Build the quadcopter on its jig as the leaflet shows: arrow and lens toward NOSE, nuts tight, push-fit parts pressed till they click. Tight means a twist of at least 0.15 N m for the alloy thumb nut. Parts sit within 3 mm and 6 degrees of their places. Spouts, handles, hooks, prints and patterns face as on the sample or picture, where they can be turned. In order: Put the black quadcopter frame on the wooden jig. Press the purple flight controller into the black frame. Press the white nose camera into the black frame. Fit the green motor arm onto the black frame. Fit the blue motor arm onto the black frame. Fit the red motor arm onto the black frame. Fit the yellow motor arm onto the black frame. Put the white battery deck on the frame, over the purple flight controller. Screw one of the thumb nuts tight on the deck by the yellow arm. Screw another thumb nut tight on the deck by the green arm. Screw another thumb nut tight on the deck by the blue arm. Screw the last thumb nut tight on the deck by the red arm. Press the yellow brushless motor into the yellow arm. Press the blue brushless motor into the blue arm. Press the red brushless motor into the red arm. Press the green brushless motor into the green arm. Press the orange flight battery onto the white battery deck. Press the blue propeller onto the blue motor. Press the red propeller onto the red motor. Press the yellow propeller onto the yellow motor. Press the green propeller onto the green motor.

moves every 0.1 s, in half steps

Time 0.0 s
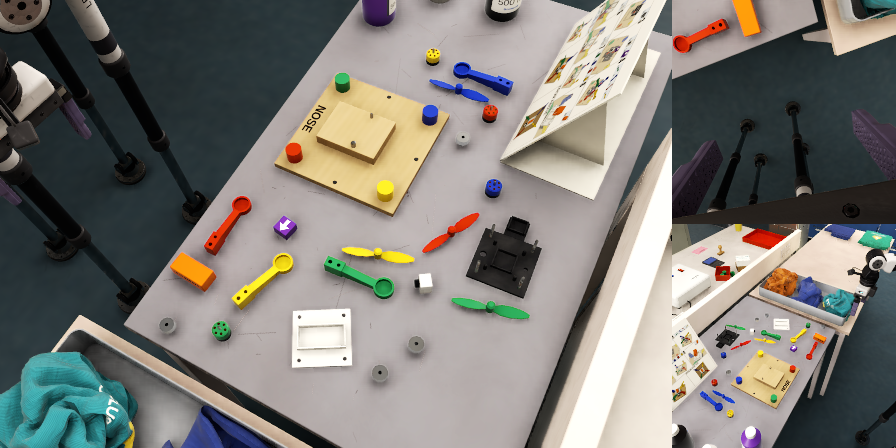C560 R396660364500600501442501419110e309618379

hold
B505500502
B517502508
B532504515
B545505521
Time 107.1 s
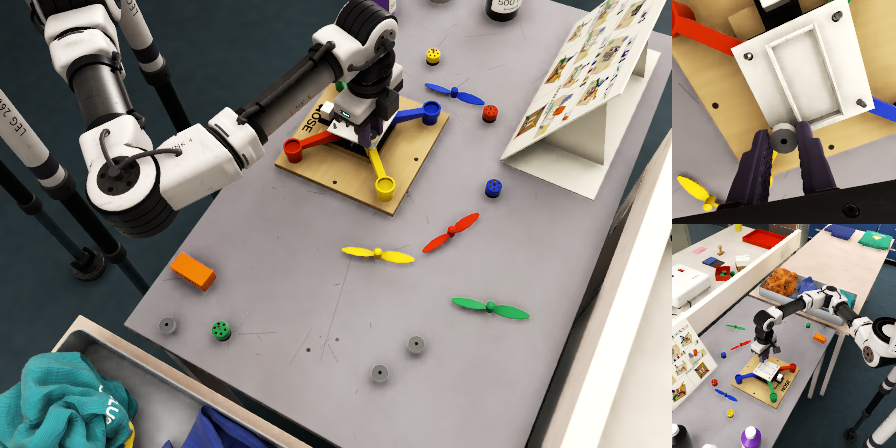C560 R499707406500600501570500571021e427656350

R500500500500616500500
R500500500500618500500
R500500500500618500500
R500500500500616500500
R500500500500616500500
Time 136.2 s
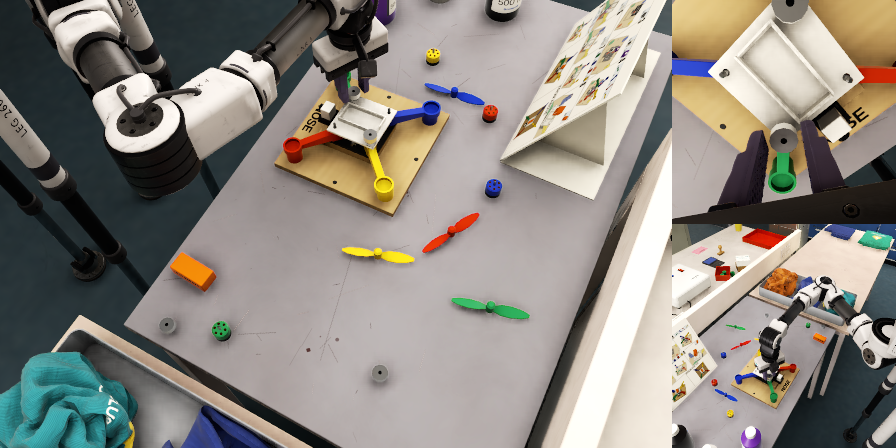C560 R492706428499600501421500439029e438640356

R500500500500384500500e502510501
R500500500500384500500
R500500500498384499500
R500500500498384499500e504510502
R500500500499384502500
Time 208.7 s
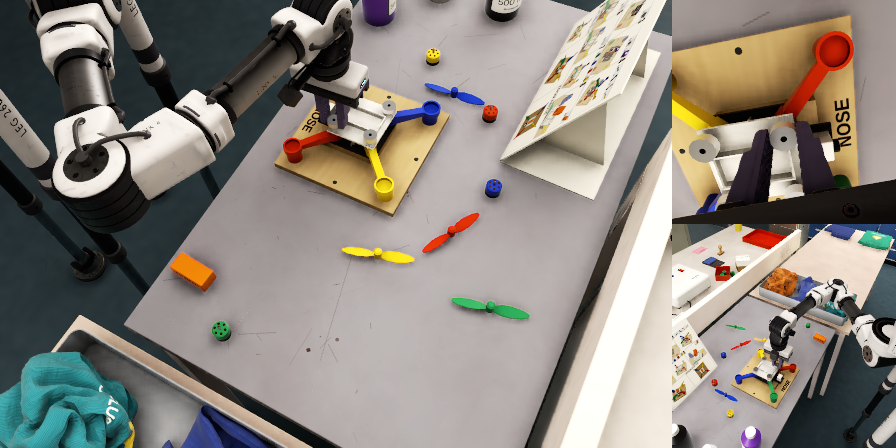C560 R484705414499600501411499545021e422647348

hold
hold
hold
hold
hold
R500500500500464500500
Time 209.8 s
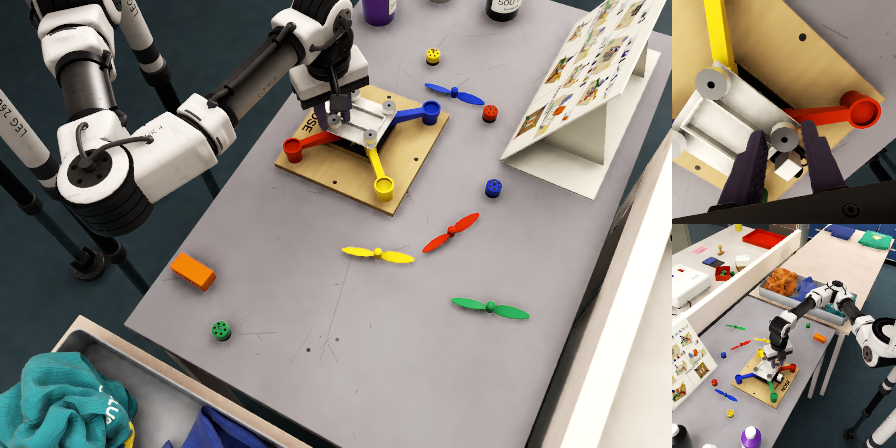C560 R484706414499600501414500449029e422649348

R500500500500384500500
R500500500500382500500
R500500500500382500500e502508501
R500500500500384500500
R500500500500384500500e500500500
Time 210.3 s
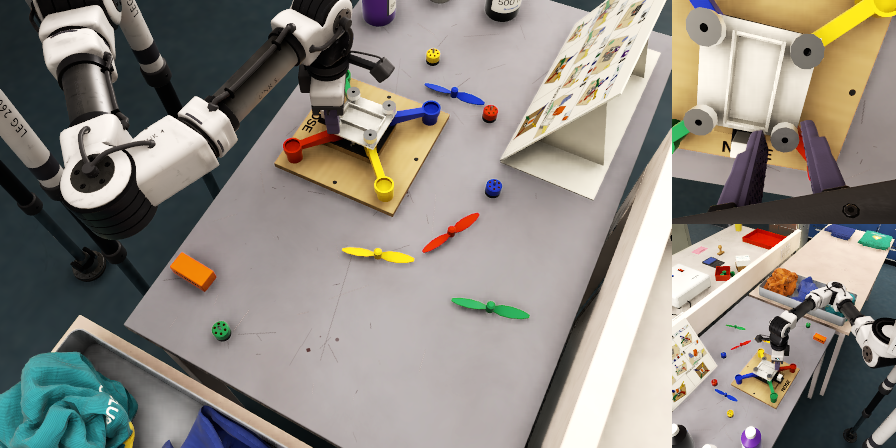C560 R484706414499600501505501400029e422651348

R500500500500384500500
R500500500500384500500
R500500500500382500500e502508501
R500500500500382500500
R500500500500384500500e502500501
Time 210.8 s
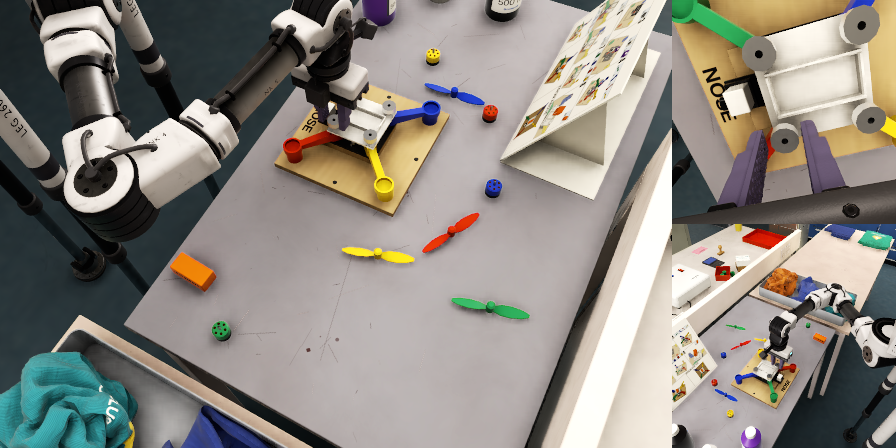C560 R484706414499600501591501459029e422653348

R500500500500384500500
R500500500500384500500e499500497
R500500500500384500500
R501500498500384500500e500506500
R500500500500382500500
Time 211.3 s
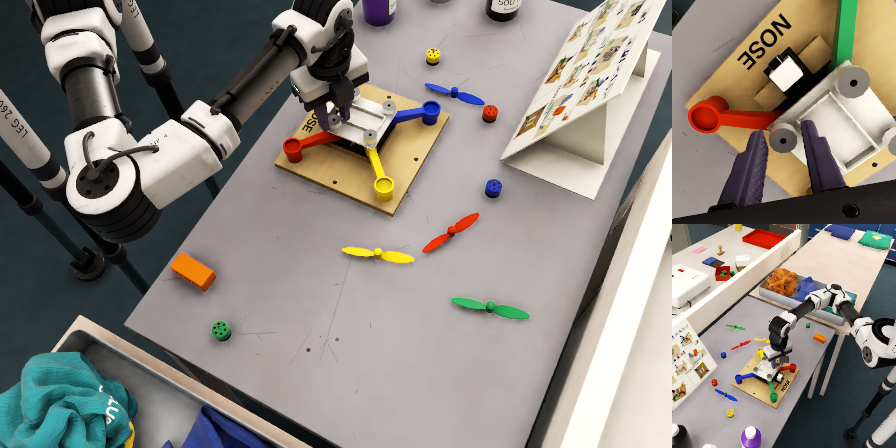C560 R484705414499600501579500561029e422654348

R500500500501382498500e496504498
R500502500501384498500
R500500500500384500500e500500500
R500498500500384500500
R500500500500386500500
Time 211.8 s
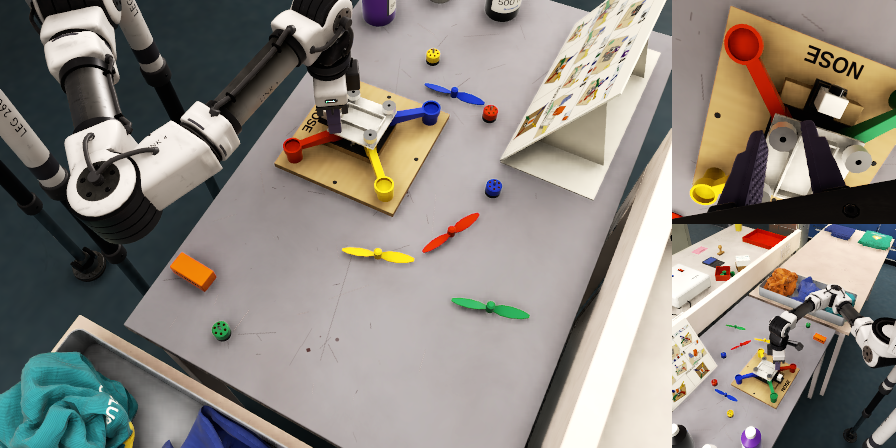C560 R484706414499600501482499598029e422655348

R500502500500394500500e500502500
R500500500500412500471
R500500500500448500500
R500500500
hold
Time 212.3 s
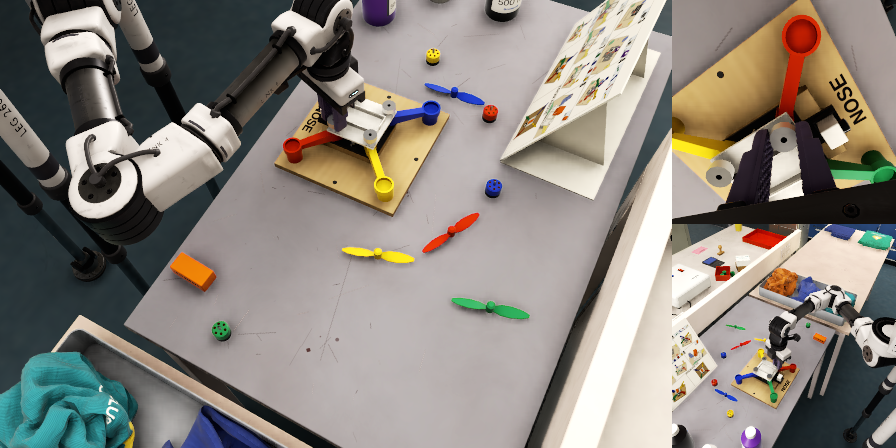C560 R484706414499600501435499576020e422656348

R500500500500500500500
hold
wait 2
R500500500500536500500
R500500500500574500500e500496500
R500500500500598500500
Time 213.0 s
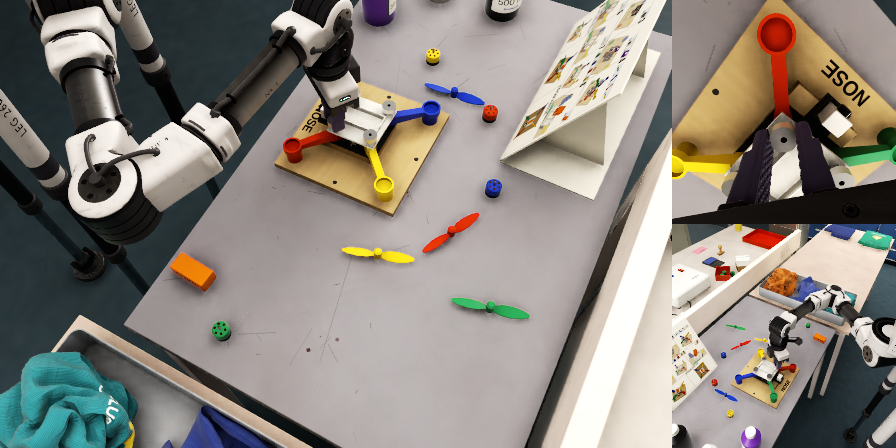C560 R484706414499600501466499594020e422656348

R500500500500610500500e500494500
R500500500500616500500
R500500500500618500500
R500500500500618500500e500496500
R499500502500616500500
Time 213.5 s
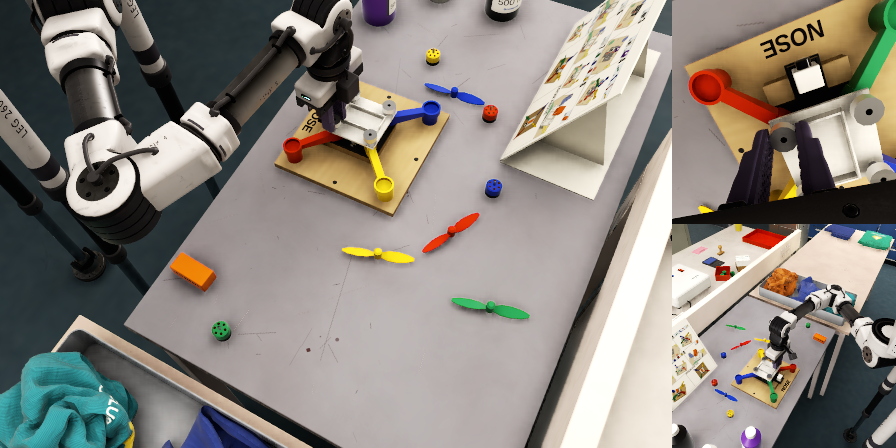C560 R484706414500600501567500574020e422655348

R499500502500616500500e500492500
R500500500500616500500
R500500500500616500500e500494500
R500500500500618500500
R500500500500618500500e500494500
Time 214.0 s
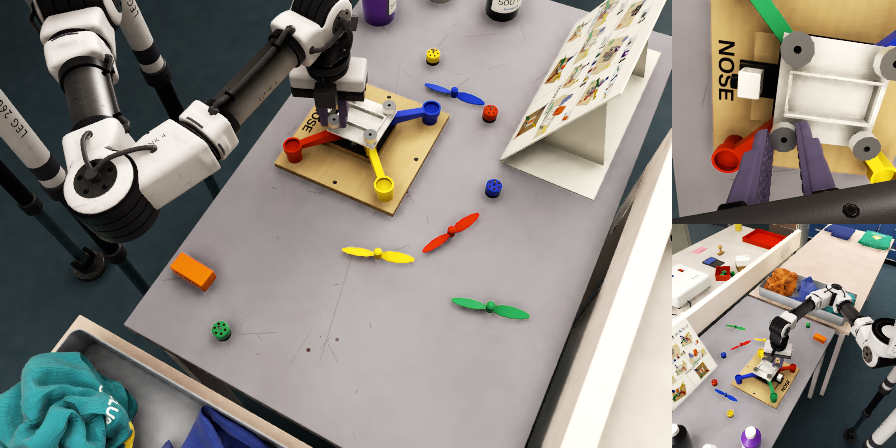C560 R484706414500600501597501475020e422654348

R500500500500616500500
R500500500500616500500e500492500
R500500500500616500500
R500500500500618500500e502494501
R502500501500618500500
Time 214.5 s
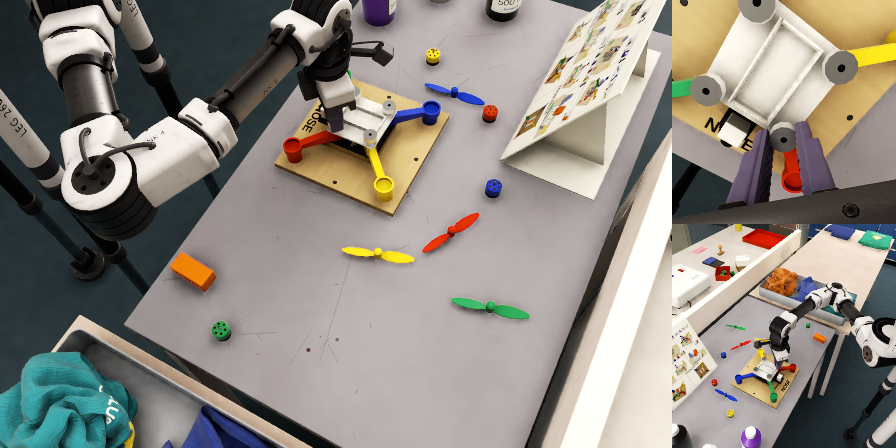C560 R484706414499600501523501403020e422652348

R502500501500616500500e500494500
R502500501500616500500
R500500500500618500500e498490499
R500500500500618500500
R500500500500616500500
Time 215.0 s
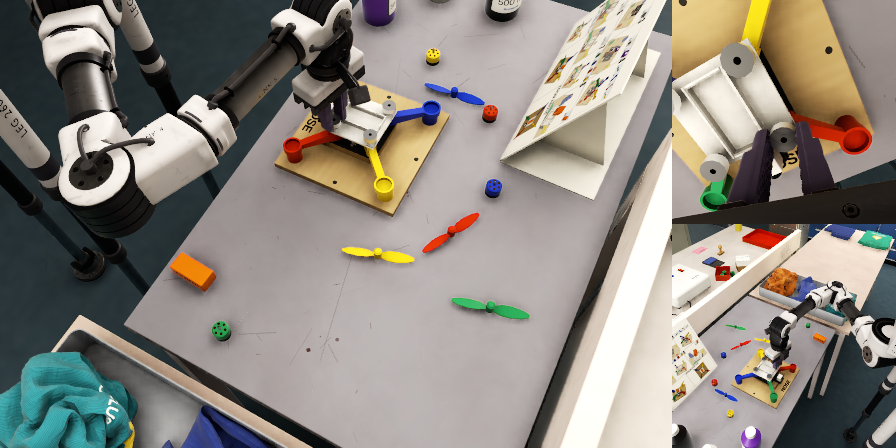C560 R484706414499600501424500435020e422650348

R500500500500616500500e498490499
R500500500500616500500
R500500500500616500500
R500500500500606500500e498492499
R500500500500588500510
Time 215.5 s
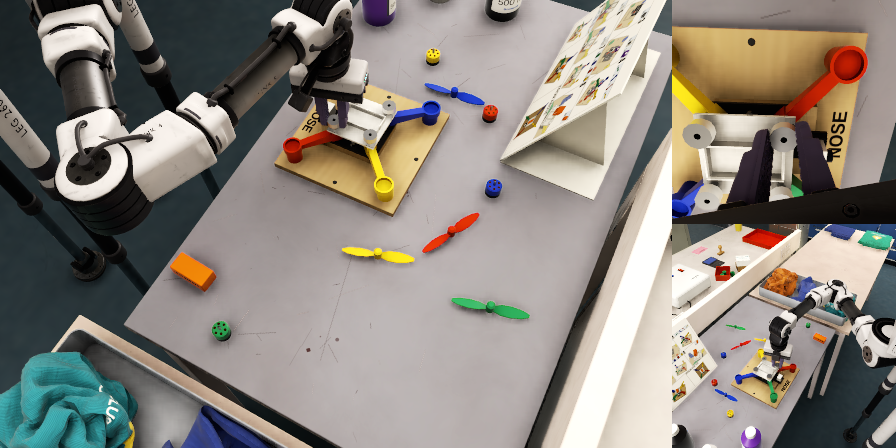C560 R484706414499600501405499531020e422648348

R500500500500552500509
hold
R500500500500502500500
hold
hold
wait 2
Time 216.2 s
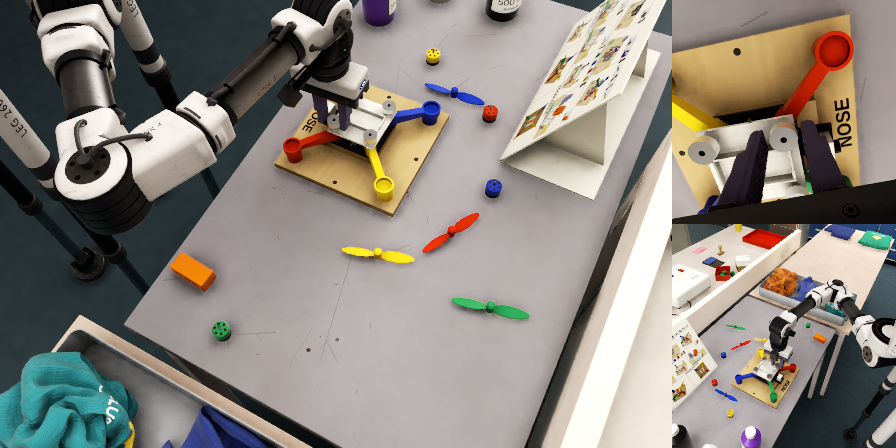C560 R484706414499600501411499545029e422648348

R500500500500464500500
R500500500500426500500e500500500
R500500500500402500500
R500500500500390500500
R500500500500384500500e502510501
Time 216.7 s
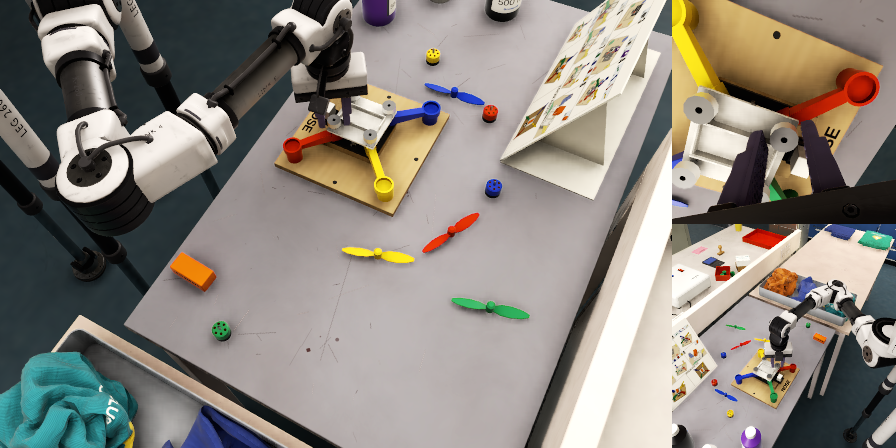C560 R484706414499600501402499480029e422650348

R500500500500382500500
R500500500500382500500e500502500
R500500500500384500500
R500500500500384500500e500502500
R500500500500384500500
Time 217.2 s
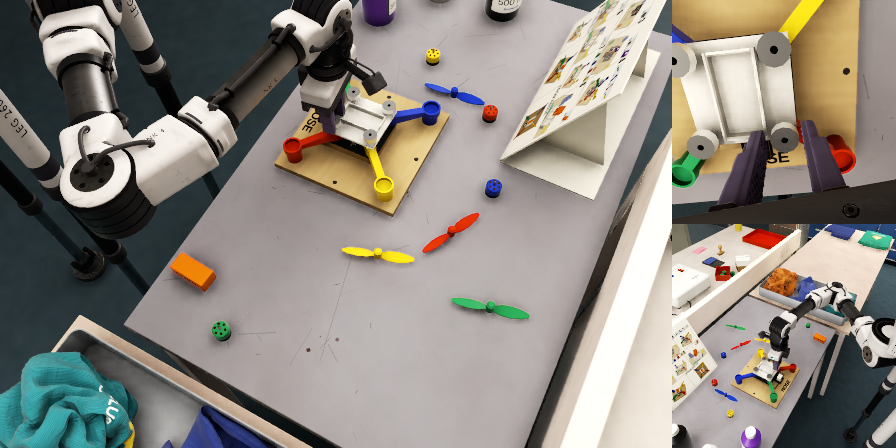C560 R484706414499600501473501404029e422651348

R500500500500384500500
R500500500500382500500e500506500
R500500500500382500500
R500500500500384500500e502500501
R500500500500384500500
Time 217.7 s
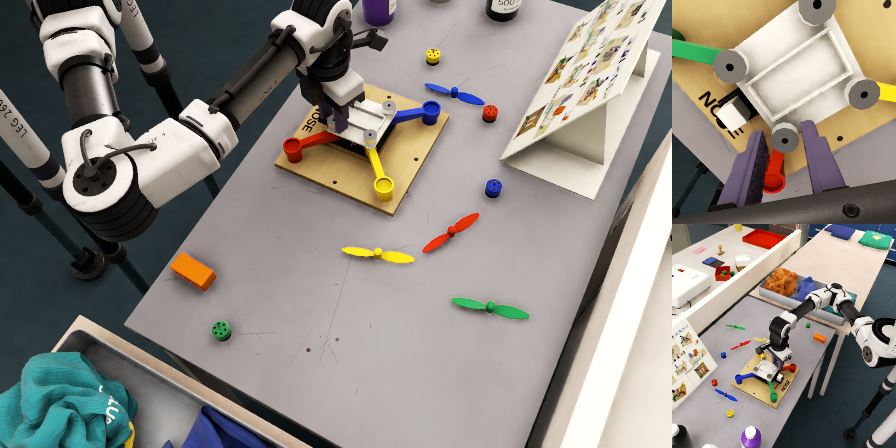C560 R484706414499600501573501432029e422653348

R501500498500384500500
R500500500500382500500e502502501
R500500500500382500500
R500500500500384500500e500500500
R500500500500384500500
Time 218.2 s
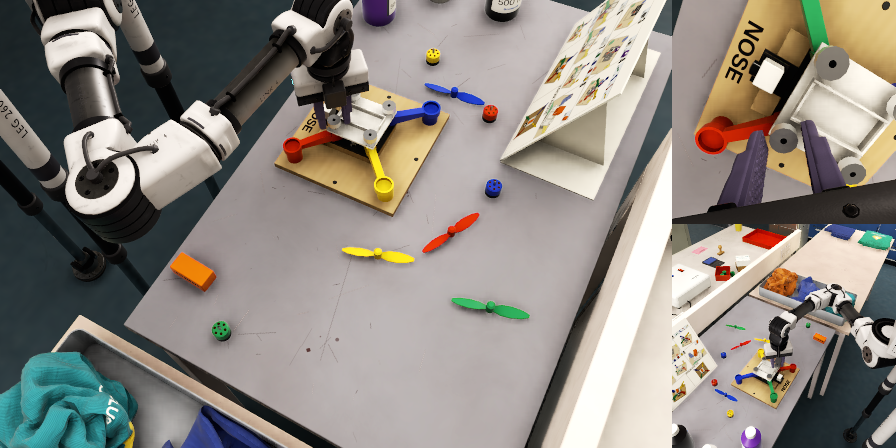C560 R484706414499600501594501533029e422654348

R500502500500384500500
R500502500500384500500e500504500
R500500500501382498500
R500500500501382498500
R500500500500384500500e502500501
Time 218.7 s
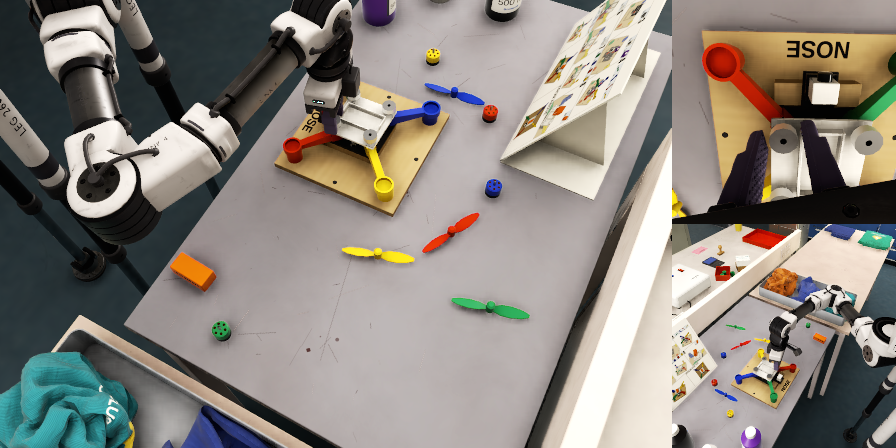C560 R484706414500600501514499599029e422656348

R500500500500386500500
R500498500500396500500
R500498500500412500470e500496500
R500500500500448500500
R500502500500482500500
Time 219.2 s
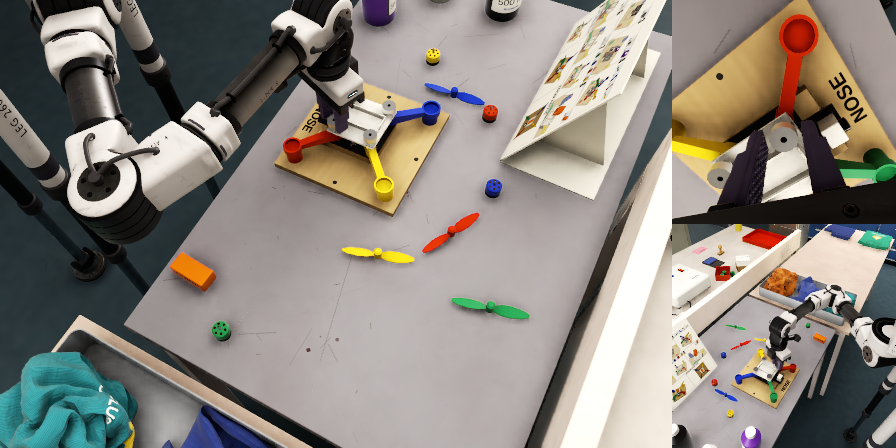C560 R484706414499600501436499577029e422655348

R500502500
hold
hold
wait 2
R500500500500536500500
R500500500500574500500
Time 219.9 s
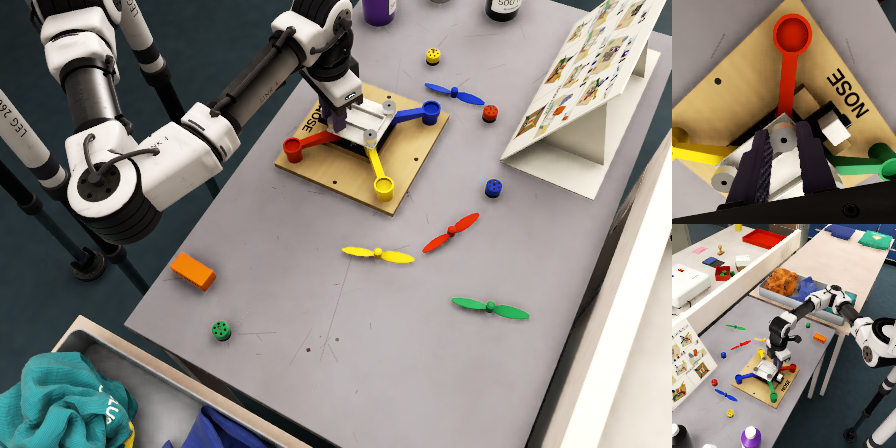C560 R484706414499600501450499587021e422655348

R500500500500598500500e500496500
R500500500500610500500
R500500500500616500500
R500500500500616500500e500496500
R500500500500616500500
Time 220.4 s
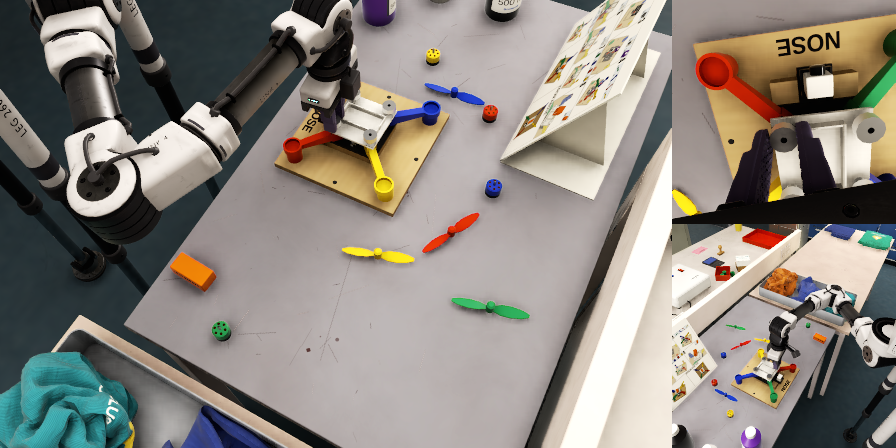C560 R484706414499600501549500587021e422655348

R500500500500616500500e500494500
R500500500500618500500
R500500500500618500500e500494500
R500500500500616500500
R500502500500616500500e500492500
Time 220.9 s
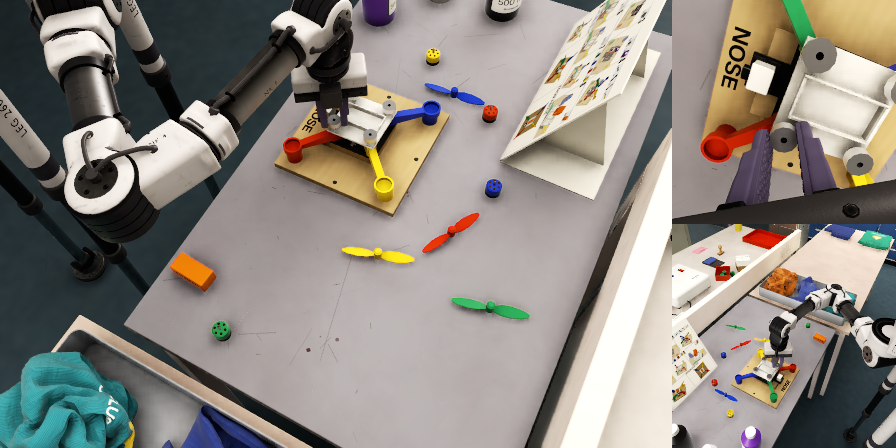C560 R484706414499600501600501497021e422654348

R500502500500616500500
R500502500500618500500
R500502500500618500500e500496500
R500502500500616500500
R500502500500616500500
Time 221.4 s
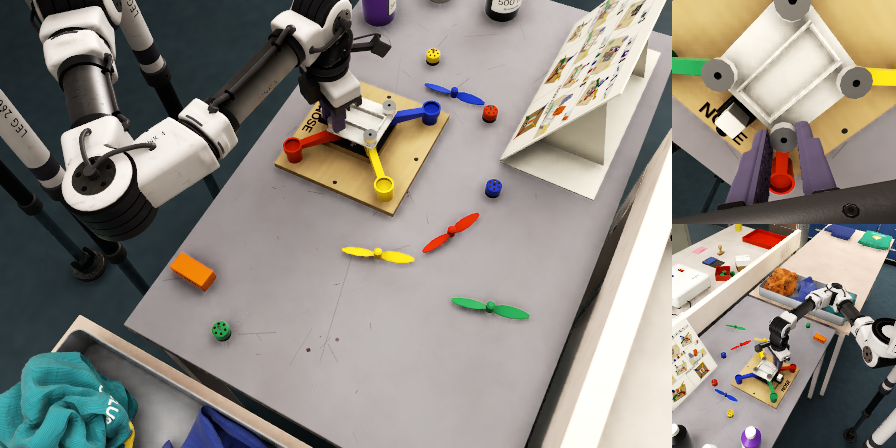C560 R484706414499600501544501410021e422653348

R500502500500618500500e502496501
R500502500500618500500
R500502500500616500500e498492499
R500502500500616500500
R500502500500616500500e498490499
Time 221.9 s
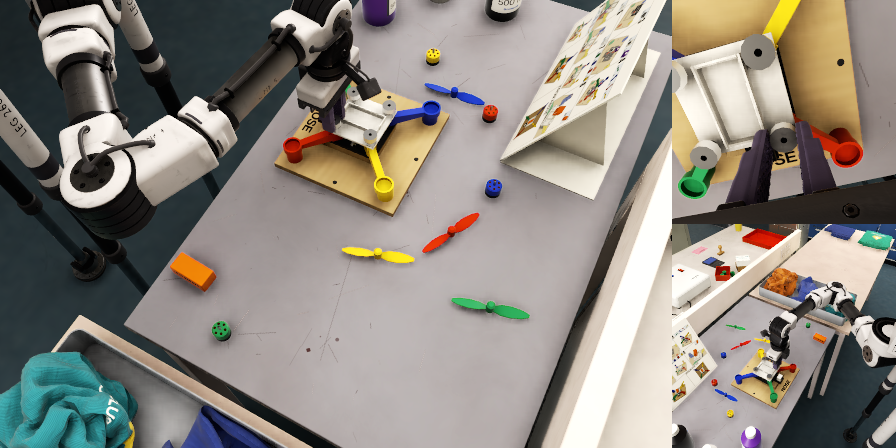C560 R484706414499600501440500420021e422651348

R500502500500616500500
R500502500500618500500
R500502500500618500500e498492499
R500502500500614500500
R500502500500604500500
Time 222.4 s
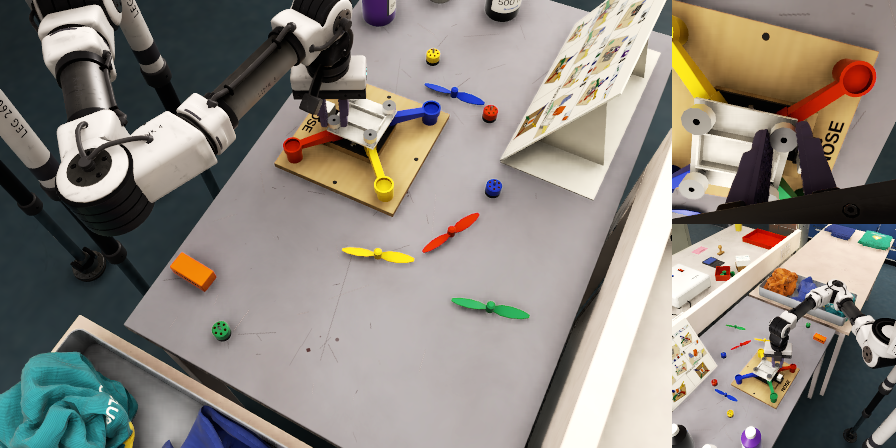C560 R484706414499600501401499514021e422649348

R500502500500588500510
R500502500500552500508
R500502500500520500500
hold
hold
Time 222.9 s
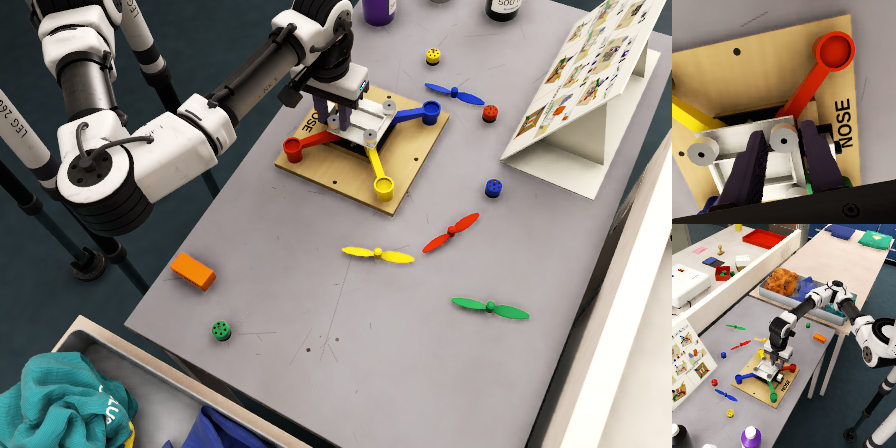C560 R484706414499600501411499545029e422649348

hold
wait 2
R500500500500462500500e500498500
R500500500500424500500
R500500500500402500500e500502500
R500500500500390500500
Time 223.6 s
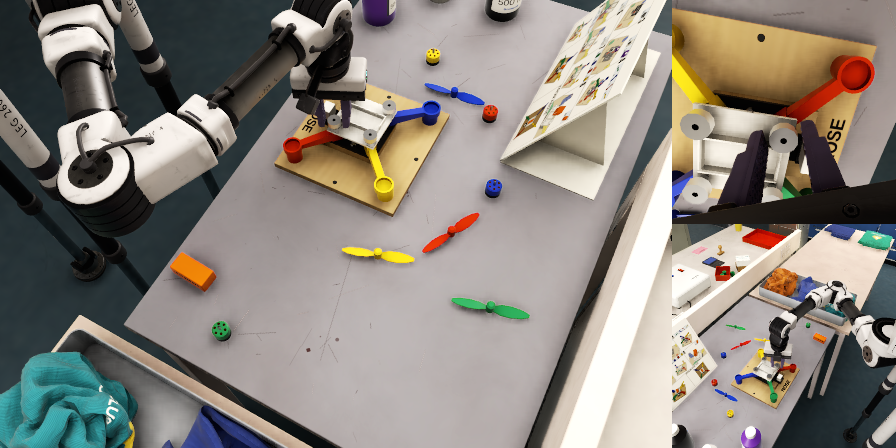C560 R484706414499600501400499500029e422650348

R500500500500384500500
R500500500500384500500e500506500
R501500498500384500500
R501500498500382500500e500504500
R500500500500382500500
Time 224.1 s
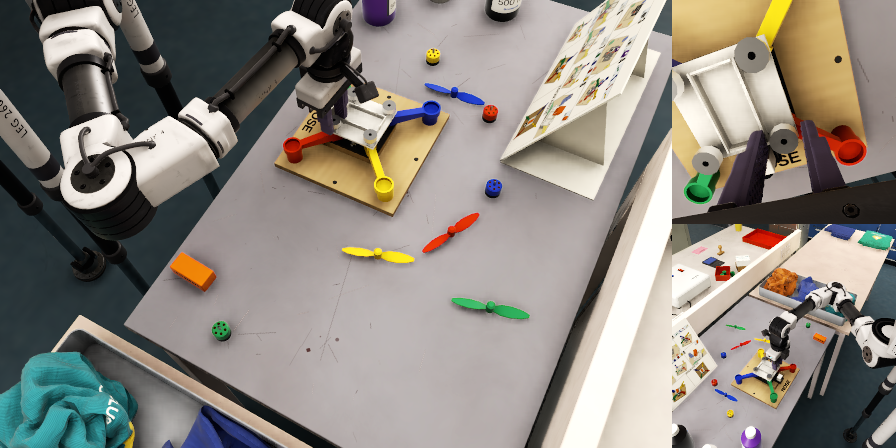C560 R484706414499600501454500411029e422652348

R500500500500384500500e501504498
R500500500500384500500
R500498500500386500500e502500501
R500500500500394500500
R500500500500412500471
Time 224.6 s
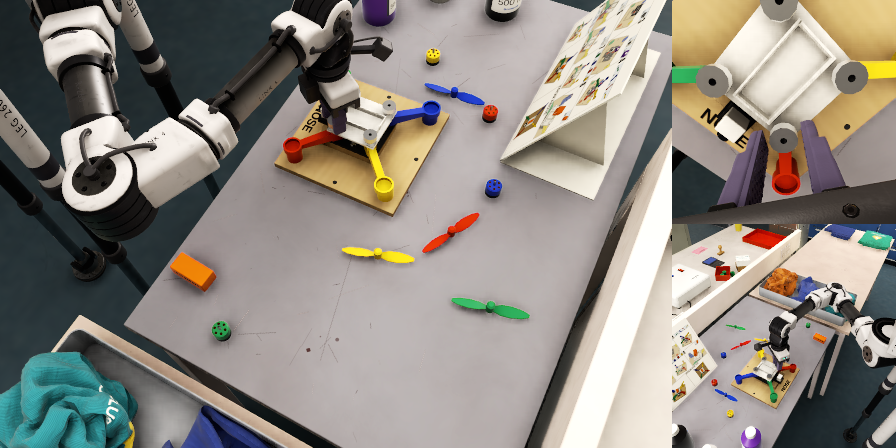C560 R484706414499600501554501416029e422653348

R500500500500448500500
hold
hold
R500500500500500500500
hold
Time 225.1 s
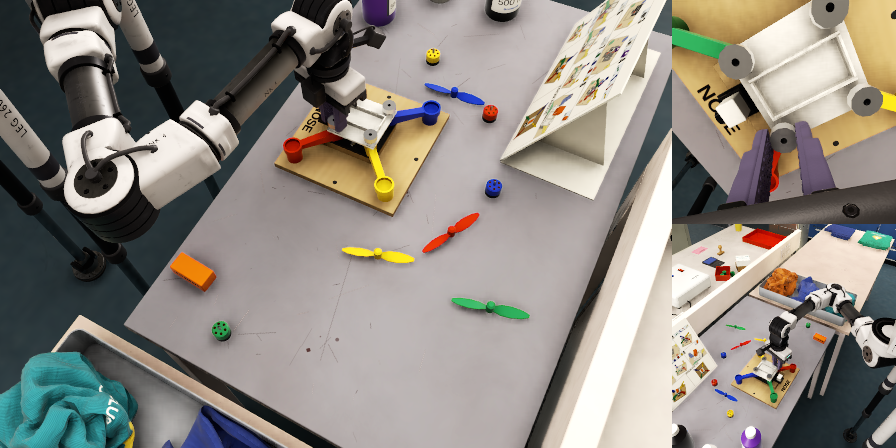C560 R484706414499600501572501431020e422654348

hold
hold
R500500500500536500500e500492500
R500500500500574500500
R500500500500600500500
R500500500500612500500e502494501
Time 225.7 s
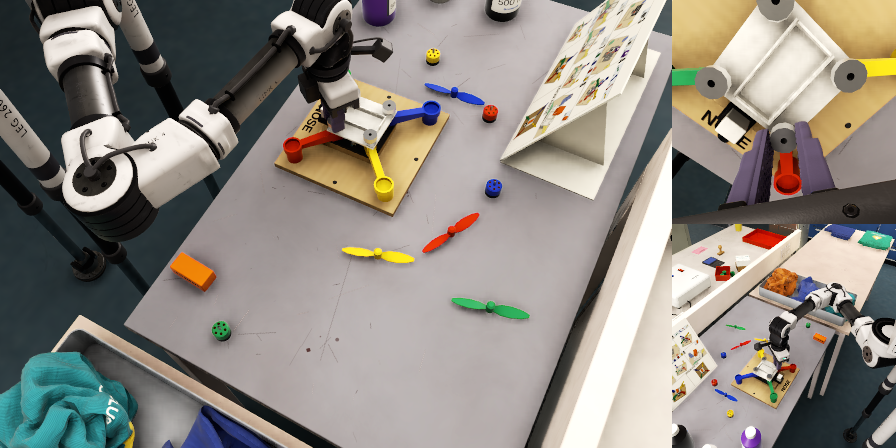C560 R484706414499600501535501406020e422653348

R500500500500618500500
R500500500500620500500e498492499
R500500500500622500500
R500500500500620500500e498490499
R500500500500610500500
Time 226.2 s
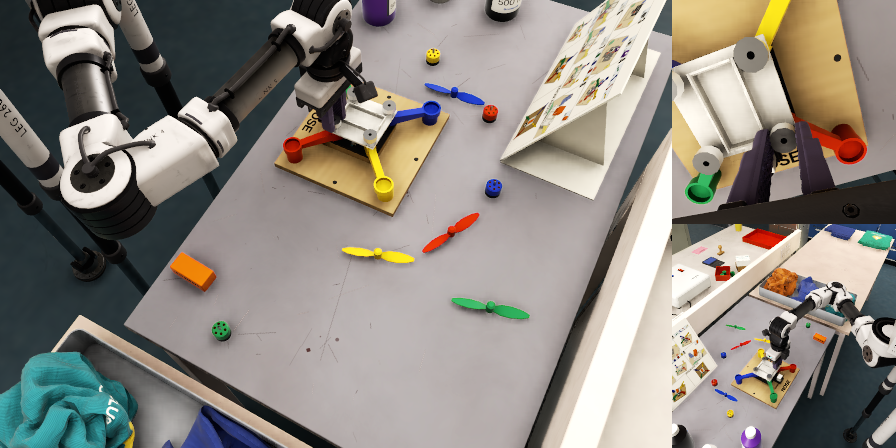C560 R484706414500600501435500424020e422651348

R501500498500594500500
R501500498500560500500
hold
R500500500500508500500
hold
